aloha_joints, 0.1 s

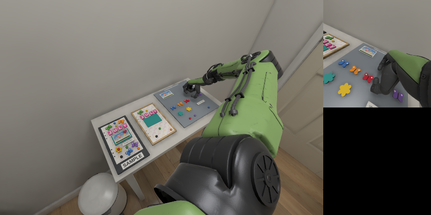R joints -51 92 55 45 111, 350 -636 25, 4 33 -94, 99 -16 -2, 14, tips 18 26 106, 17 67 107, 6 43 74, -10 40 66. Torso joints 650. Base. Head -51 48. Camera 99 -62 595, 42 -52 -75, -78 -63 0
[-0.882, 1.601, 0.957, 0.780, 1.933, 0.15, 0.018, 0.026, 0.106, 0.017, 0.067, 0.107, 0.006, 0.043, 0.074, -0.010, 0.040, 0.066, 0.650, 0.000, 0.000, 0.000, -0.893, 0.841]

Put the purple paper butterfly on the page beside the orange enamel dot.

[-0.894, 1.578, 0.840, 0.826, 1.899, 0.15, 0.018, 0.026, 0.106, 0.017, 0.067, 0.107, 0.006, 0.044, 0.075, -0.010, 0.040, 0.067, 0.650, 0.000, 0.000, 0.000, -0.891, 0.841]
